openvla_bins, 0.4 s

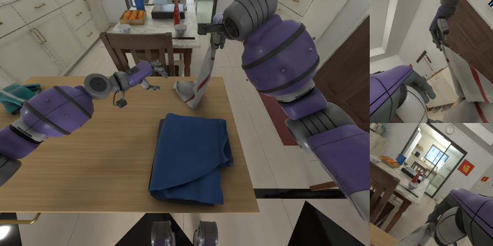R 104 -268 452, 0 20 98, 0 -98 20, 0, tips 14 50 120, 21 60 126, 4 51 122, -12 50 122. L -99 -170 525, 51 6 86, -54 80 26, 41, tips 15 -19 124, 21 -74 126, 4 -75 125, -13 -75 122. Base. Head 0 54. Camera 1215, 0 -58 -81

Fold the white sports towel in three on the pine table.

126 125 123 131 128 128 0 128 128 128 128 128 128 128 128 128 128 128 128 126 131 129 133 134 130 165 128 136 128 127 120 128 128 120 128 128 120 128 128 128 128 128 128
